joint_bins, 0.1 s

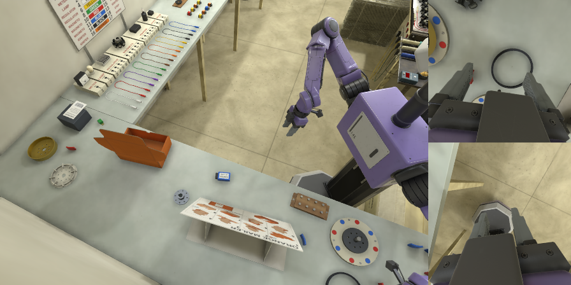R joints 154 51 43 137 -48 -79 92, 378 -176 151, 21 0 -98, 0 -100 0, 43. L joints 131 115 72 121 -48 -145 126, 327 543 146, 9 18 -98, 90 -43 0, 94. Torso joints 712. Base. Camera 816 401 1105, -7 -52 -85, -98 19 -3

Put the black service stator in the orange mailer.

128 128 128 128 128 128 128 115 132 127 127 110 120 129 126 254 128 128 128 128
